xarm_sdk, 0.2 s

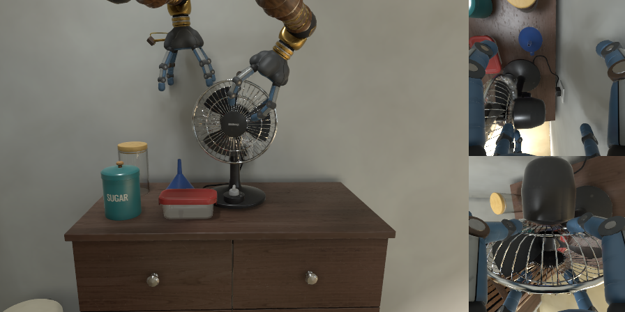R 807 -31 326, -27 50 -82, -20 -86 -46, 111, tips 0 -65 178, 61 -6 178, -6 65 178, -62 9 178. L 783 210 393, 13 0 -99, 4 100 0, 195, tips 0 110 179, 110 0 179, 0 -110 179, -110 0 179. Camera 5 -732 413, 71 66 -23, 68 -73 1
right.set_servo_cartesian([806.6, -31.2, 326.1, -150.6, 19.4, -2.3])
right.set_gripper_position(484)
right.move_thumb(0.0, -65.5, 178.4)
right.move_index(61.0, -5.7, 177.9)
right.move_middle(-5.6, 65.4, 178.1)
right.move_ring(-62.4, 9.2, 178.1)
left.set_servo_cartesian([782.9, 210.1, 392.9, 179.9, 7.4, 177.5])
left.set_gripper_position(850)
left.move_thumb(0.0, 109.8, 178.8)
left.move_index(109.9, 0.0, 178.8)
left.move_middle(0.0, -109.9, 178.8)
left.move_ring(-109.9, 0.0, 178.8)

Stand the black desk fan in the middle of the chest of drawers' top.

right.set_servo_cartesian([807.7, -32.8, 322.1, -148.9, 18.6, -2.2])
right.set_gripper_position(419)
right.move_thumb(0.0, -44.5, 173.1)
right.move_index(29.6, 1.1, 168.9)
right.move_middle(-0.1, 28.5, 168.1)
right.move_ring(-27.5, -0.9, 167.2)
left.set_servo_cartesian([781.8, 209.9, 393.0, 179.9, 7.5, 177.5])
